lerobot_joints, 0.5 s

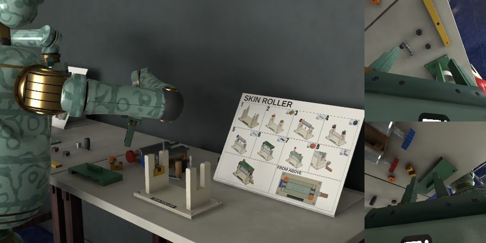R joints 88 27 -80 97 -121 110 72, 456 -63 114, -22 18 -96, -62 -78 0, 33. L joints 140 66 -117 124 143 -108 134, 400 298 233, 0 -1 -100, -71 70 -1, 110. Torso joints 271. Base. Camera -495 -1299 547, 68 70 -23, 71 -70 -1
{"right_j1.pos": 87.7, "right_j2.pos": 26.7, "right_j3.pos": -79.8, "right_j4.pos": 96.8, "right_j5.pos": -120.9, "right_j6.pos": 110.4, "right_j7.pos": 72.1, "right_grip.pos": 30, "left_j1.pos": 139.7, "left_j2.pos": 66.4, "left_j3.pos": -117.0, "left_j4.pos": 124.1, "left_j5.pos": 142.7, "left_j6.pos": -108.3, "left_j7.pos": 133.9, "left_grip.pos": 100, "t1.pos": 271.4, "forward.pos": 0.0, "left.pos": 0.0, "turn_left.pos": 0.0}

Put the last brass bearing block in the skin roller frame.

{"right_j1.pos": 84.7, "right_j2.pos": 16.1, "right_j3.pos": -82.7, "right_j4.pos": 87.4, "right_j5.pos": -123.0, "right_j6.pos": 106.5, "right_j7.pos": 71.2, "right_grip.pos": 40, "left_j1.pos": 139.7, "left_j2.pos": 66.4, "left_j3.pos": -117.0, "left_j4.pos": 124.1, "left_j5.pos": 142.7, "left_j6.pos": -108.3, "left_j7.pos": 133.9, "left_grip.pos": 100, "t1.pos": 271.4, "forward.pos": 0.3, "left.pos": -0.2, "turn_left.pos": 0.0}
